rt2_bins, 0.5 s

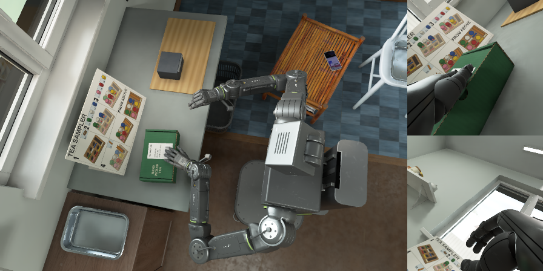R 468 -231 1014, 82 47 -34, 22 30 93, 16, tips 13 25 104, 20 53 105, 5 53 105, -9 34 55, -18 33 49. L 491 -17 870, 19 -8 -98, -90 38 -21, 22, tips 46 -87 62, 23 -118 85, 4 -126 88, -14 -119 85, -34 -104 71. Base. Camera 222 199 2095, 15 -27 -95, -98 -19 -10

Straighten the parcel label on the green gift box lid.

0 128 128 128 128 128 128 205 128 128 128 128 128 128 128 128 128 128 128 128 128 128 128 111 190 170 133 125 97 179 128 128 128 127 125 125 128 123 122 128 124 123 128 128 128 128 128 128
